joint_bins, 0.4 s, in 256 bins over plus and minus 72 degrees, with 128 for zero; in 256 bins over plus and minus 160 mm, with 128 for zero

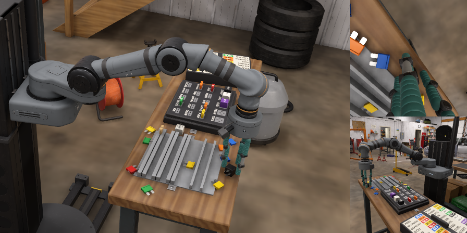R joints 23 -14 57 50 -26 87 -123, 690 -143 22, 0 -1 -100, 100 -3 0, 44. Torso joints 732. Base. Camera 499 -1274 927, -1 83 -55, 99 8 11

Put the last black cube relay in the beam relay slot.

129 127 127 131 129 125 129 61 128 128 128 128
